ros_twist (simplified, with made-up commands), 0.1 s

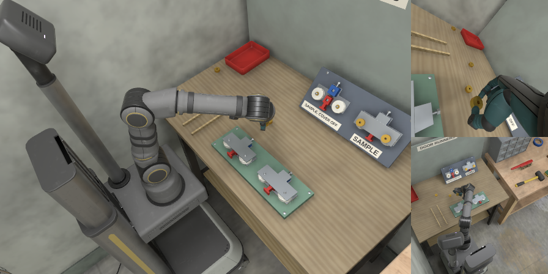R 430 -140 84, 1 0 -100, 85 53 0, 11, tips 13 22 91, 14 54 92, 5 38 53. Base. Camera -17 -661 891, 25 59 -77, 80 -57 -17

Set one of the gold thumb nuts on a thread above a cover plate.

twist: {linear: {x: -0.189, y: -0.206, z: 0.000}, angular: {x: 0.04, y: -0.01, z: 0.94}}
gripper: {position: 0.000}
thumb: {thumb_x: 0.000, thumb_y: 0.000, thumb_z: 0.000}
index: {index_x: 0.000, index_y: 0.000, index_z: 0.000}
middle: {middle_x: 0.000, middle_y: 0.000, middle_z: 0.000}
cmd_vel: {linear: {x: 0.000, y: 0.000}, angular: {z: 0.00}}
